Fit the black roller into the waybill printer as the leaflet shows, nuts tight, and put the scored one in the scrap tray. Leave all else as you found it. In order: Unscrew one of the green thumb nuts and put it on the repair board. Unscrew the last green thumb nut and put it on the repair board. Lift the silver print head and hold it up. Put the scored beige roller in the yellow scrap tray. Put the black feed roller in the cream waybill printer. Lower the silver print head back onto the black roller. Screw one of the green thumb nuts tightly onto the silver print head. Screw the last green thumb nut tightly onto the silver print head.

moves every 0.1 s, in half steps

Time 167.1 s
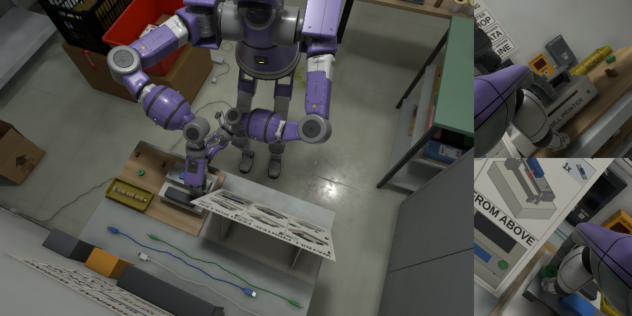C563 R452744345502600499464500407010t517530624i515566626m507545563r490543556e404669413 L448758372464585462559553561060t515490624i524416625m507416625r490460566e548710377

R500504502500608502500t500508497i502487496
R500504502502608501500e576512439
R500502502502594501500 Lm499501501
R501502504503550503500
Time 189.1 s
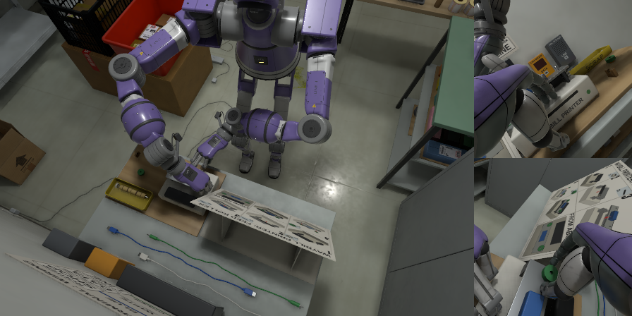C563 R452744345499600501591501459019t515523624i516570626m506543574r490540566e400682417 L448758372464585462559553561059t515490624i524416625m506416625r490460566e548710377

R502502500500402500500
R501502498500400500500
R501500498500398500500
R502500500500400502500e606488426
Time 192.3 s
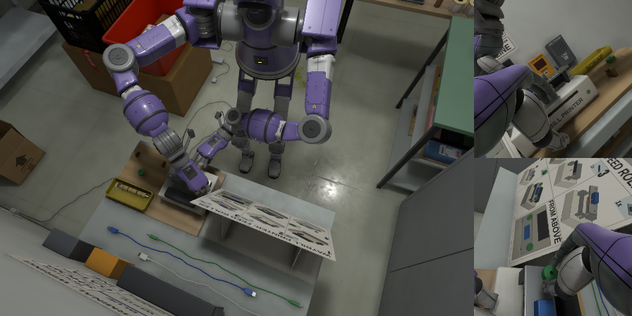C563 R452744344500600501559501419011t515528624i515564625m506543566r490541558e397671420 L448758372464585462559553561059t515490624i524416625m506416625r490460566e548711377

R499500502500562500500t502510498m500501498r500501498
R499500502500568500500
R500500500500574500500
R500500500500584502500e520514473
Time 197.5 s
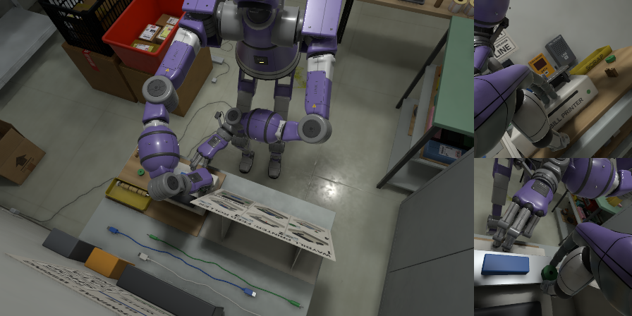C563 R452744344499600500580501560014t515527624i515567626m507544574r490540566e428683397 L448758372464585462559553561060t515490624i524415625m507416625r490460566e548710377

R500500500500530500500t500499500i500499499 Lm500502500
R498502499500560500500t500503499i501494498
R498502500500592500500t501508498i501489498m500499497r500500497e404498564
R498498500500608498500t501511497i502487497m500500497
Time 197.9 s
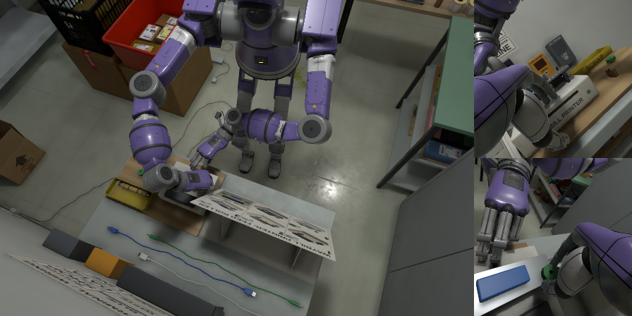C563 R452744344498600501598502521012t515528624i515565625m507544573r490540565e414684405 L448758372464585462559553561060t515490624i524415625m507416625r490460566e548710377

R498498500500608498500t501510498m500500497
R498498500498602499500m500500497r500500497e433476565
R498498500498592499500i501489497m500500497e453454546
R498500500498582499500m500500497r500500497
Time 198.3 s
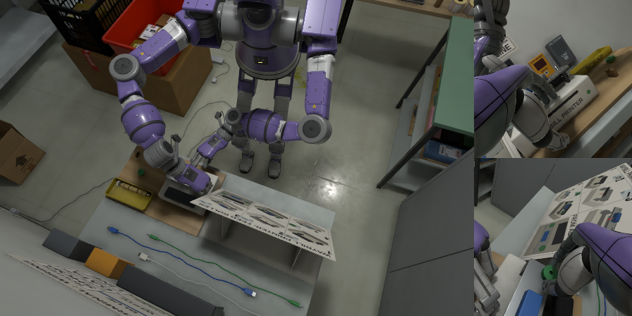C563 R452744344498600501586502449011t514528624i516564625m507544569r490540561e399678418 L448758372464585462559553561060t515490624i524415625m507416625r490460566e548711377

R498500500500574498500t503510497m500500497r500501497
R498500500500564498500e496456507 Lm499502500
R500500500500562500500m500500497r500501497
R500500502500564500500
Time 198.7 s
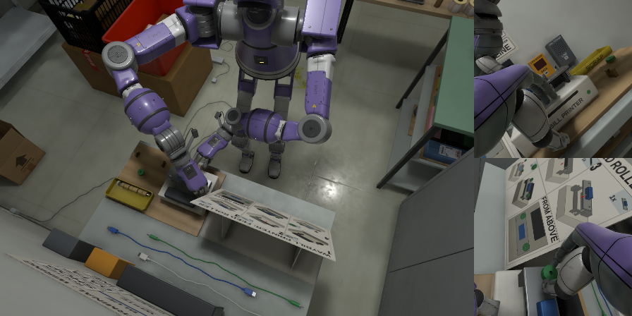C563 R452744344500600501550501413011t515528624i515564625m507544566r490541558e398669420 L448758372464585462559553561059t515490624i524415625m506416625r490460566e548710377

R500500502500568500500t501509498m500500497r500501498
R500500500500572500500e511508485
R500500500500584500500
R500500500500600502500e535514457 Lm500501499
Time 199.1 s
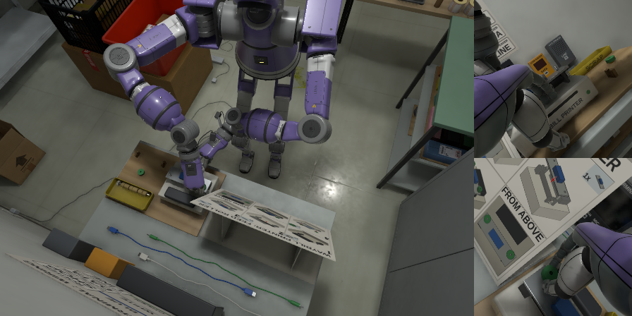C563 R452744345501600501498501400011t514528624i515565625m507544563r490542556e400671418 L448758372464585462559553561060t515490624i524415625m506416625r490460566e548710377

R500500500500610502500
R502500500500612502500e565514435 Lm501501500
R500500500500610502500
R500500500500610502500e576520441
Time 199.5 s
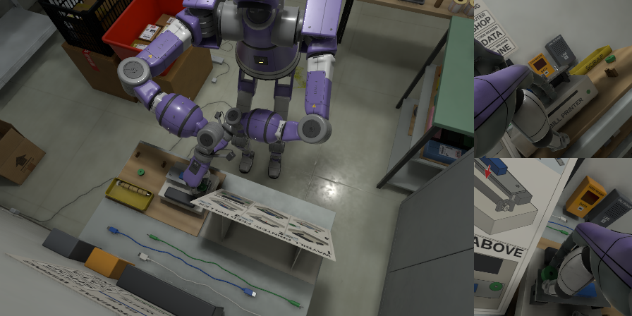C563 R452744344502600500425501433012t514528624i515564625m507544563r490542556e412674406 L448758372464585462559553561060t515490624i524415625m506416625r490460566e548710377

R502498501503578503500t503510497m500501499r500501500
R502498501503534503500
hold
hold
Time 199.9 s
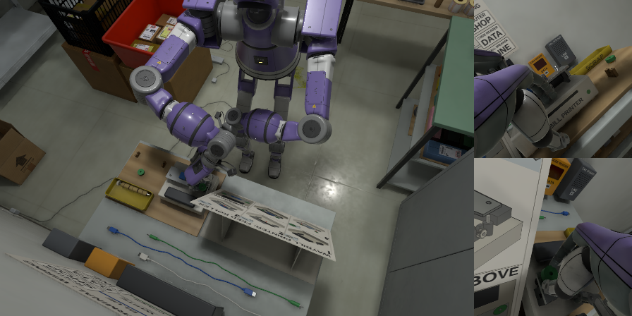C563 R452744345501600500407500463012t514528624i515564625m507545562r490543556e419676401 L448758372464585462559553561060t515490624i524415625m507416625r490460566e548710377

R502500500
hold
R502498500500498500500t502506499i501493498
R502498500500488500500t500501500i500498500
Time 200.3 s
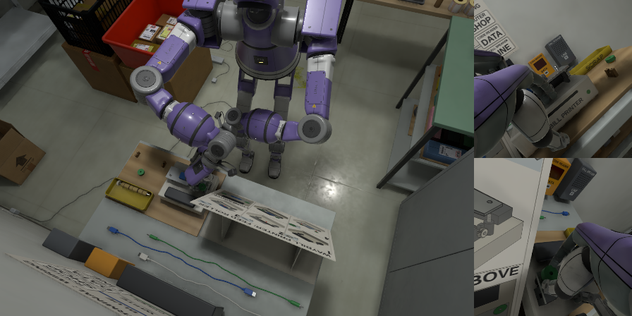C563 R452744345500600500407500463012t514528624i515564625m507545562r490543556e419676401 L448758372464585462559553561060t515490624i524415625m507416625r490460566e548710377

R500500500500470500500t500499500i500501500
R500500500500440498500t500498500i500501500
R500500500500414498500t500498500i500501500e439480545 Lm499501500
R498500500500402500500t500497500i500501500
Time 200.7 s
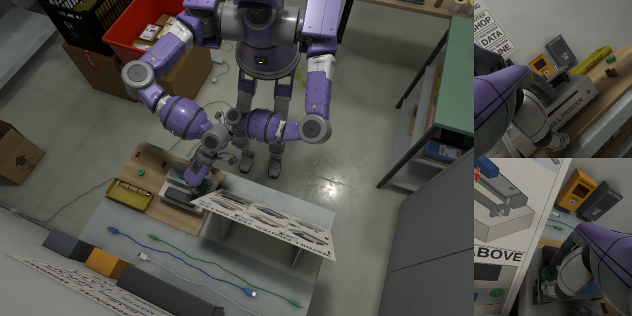C563 R452744344501600500430501429015t515526624i515567625m507545562r490543556e411674406 L448758372464585462559553561060t515490624i524415625m507415625r490460566e548711377

R498500500500400500500t500498500i500501500e440482557
R498500500500400500500t500499500i500503500m500499503r500499502
R500500500500402498500m500499505r500498504
R499502502501410498500m500499506r500498506e471484536
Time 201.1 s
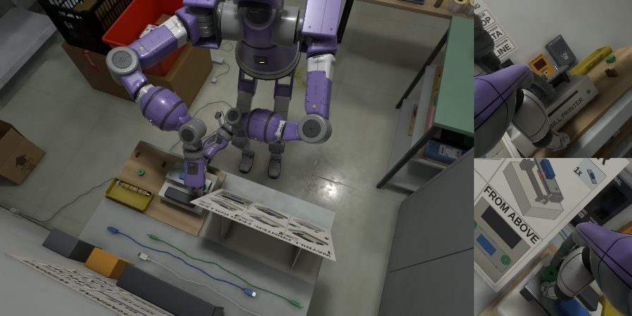C563 R452744345500600501497501400018t514524624i515569625m507544565r490542558e400671417 L448758372464585462559553561060t515490624i524415625m506416625r490460566e548710377

R498500500501418498500t500499501m500500506r500498506e488468517
R498500499500424498500m499500506r500499505 Lm501501500
R498500499500434498500m499500505r500500504
R497498497500442498500t501500500
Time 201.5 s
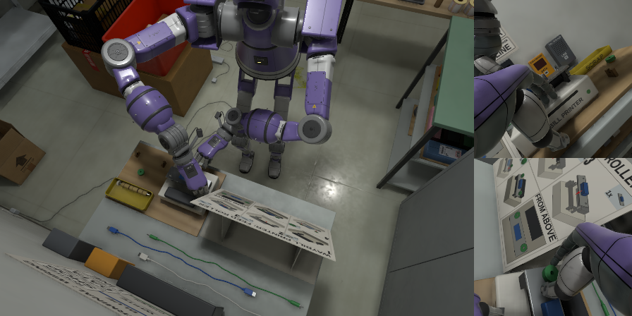C563 R452744345500600502550501414019t514523625i515570626m506543572r490540565e398666419 L448758372464585462559553561060t515490624i524415625m506415625r490460566e548711377

R499498496500440500500m500500502e497548503
R500500500500432500500e500580500
R499502502500426500500e512580489
R498504500500416500500
